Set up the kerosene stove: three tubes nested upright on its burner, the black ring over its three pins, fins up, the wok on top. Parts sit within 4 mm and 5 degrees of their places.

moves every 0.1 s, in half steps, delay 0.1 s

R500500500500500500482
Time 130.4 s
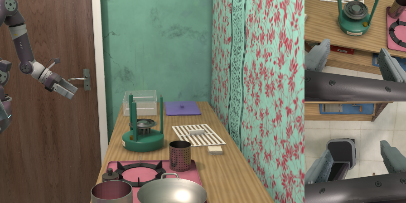C513 R401569482530595512521505402094e344474515 L414584646581558506505504400094e354486624

R509506504499498497500
R523514513499496494500
R542526524499494490500
R563538532500492486500
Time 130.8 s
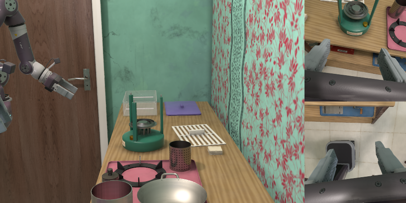C513 R404572484532594512523504403076e345474513 L414584646581558506505504400094e354486624

R576544541502492482500
R581548545502492479500
R581550548502492479500
R581548548503492478500
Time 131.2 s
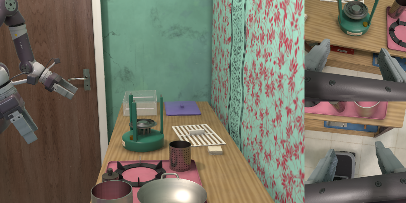C513 R420582493542590515530502405076e356476506 L414584646581558506505504400094e354486624

R580548549503494478500e563546489 Le502500501
R579548551505496479500
R579548548505498479500 L500498500
R577546550505498479500
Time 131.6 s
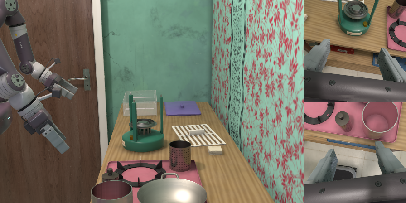C513 R438594504552583518534500406076e371485503 L414584646581558507505504400094e354486624

R575548550506498480500
R575548550508500481500
R571548548508500481500e550570515 Le502500501
R564544545507500483500
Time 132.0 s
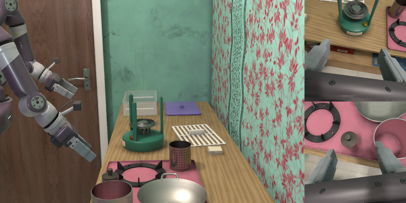C513 R455606515562575523534500406076e382501505 L414584646581558506505504400094e354485624

R549538535505502486500
R532528524502502489500
R517514514503500492500
hold
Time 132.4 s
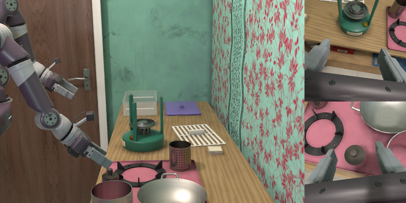C513 R464614522568569524534500406076e390513508 L414584646581558506505504400094e354485624

hold
hold
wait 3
R498498499
hold
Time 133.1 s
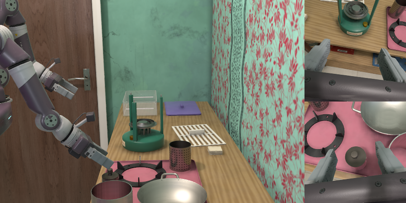C513 R464614523569568525534500406076e391514509 L414584646581558506505504400094e354485624

hold
R499514502
R501530506
R503542509
R503548509
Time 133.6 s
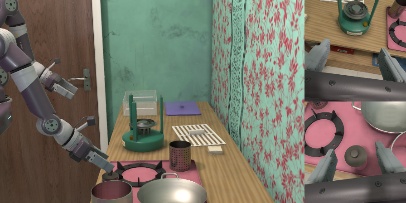C513 R465619523569568525534500406076e392517509 L414584646581558506505504400094e354485624

R503546507
R505542503
R506536502
R506528502
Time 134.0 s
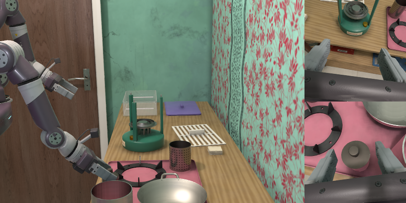C513 R466629525569568525534500406076e397526510 L414584646581558506505504400094e354485624

R502514501
hold
hold
hold
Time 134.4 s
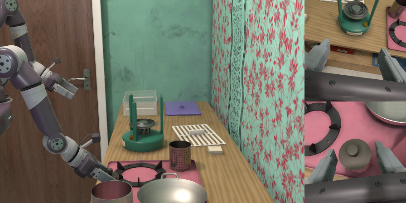C513 R467632525569568525534500406076e399530510 L414584646581558506505504400094e354485624

R498498499500500500460
R498498499500500500460
R498498499500500500460
R500498500500500500490
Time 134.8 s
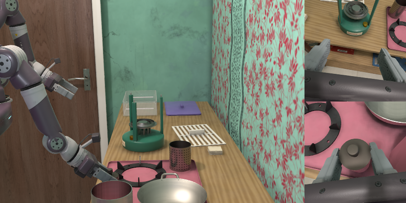C513 R467632525569568525534500406055e399530510 L414584646581558506505504400094e354485624

R500498500500500500490
R498498499500500500490
hold
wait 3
R498482499
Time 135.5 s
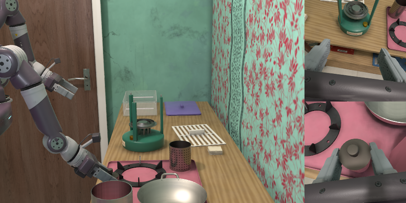C513 R467632525569568525534500406055e399529510 L414584646581558506505504400094e354485624

R498464499
R497446501
R497430501
R497416501
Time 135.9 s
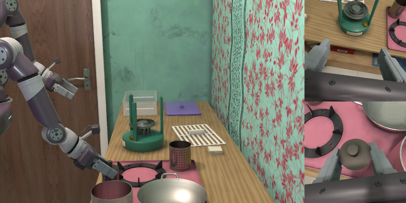C513 R467623525569568525534500406055e396524510 L414584646581558506505504400094e354485624

R498406499
R498402499
R500402500
R499402502
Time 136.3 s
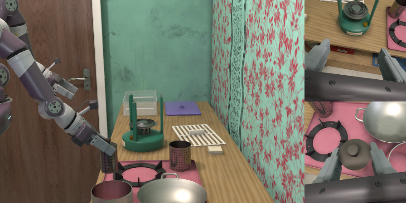C513 R467603525569568525534500406055e388509510 L414584646581558506505504400094e354485624

R499402502
R498402499
R498404499
R500412500
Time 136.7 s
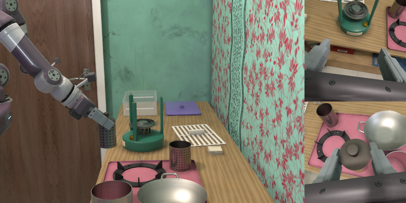C513 R467581525569568525534500406055e380494510 L414584646581558506505504400094e354485624

R500424500499500502500
R500444500
R498462499
R498480499
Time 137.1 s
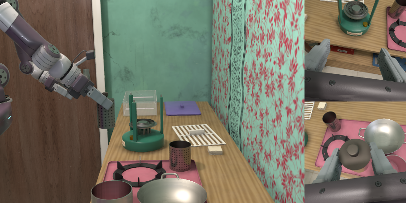C513 R467567525569568524533500406055e374483510 L414584646581558506505504400094e354485624

R500492500
hold
R498498499
hold
hold
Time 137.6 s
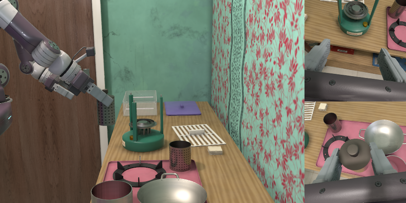C513 R467565525569568524534500406055e374482510 L414584646581558506505504400094e354485624

B500502500
B502507502
B504514504
B505522506
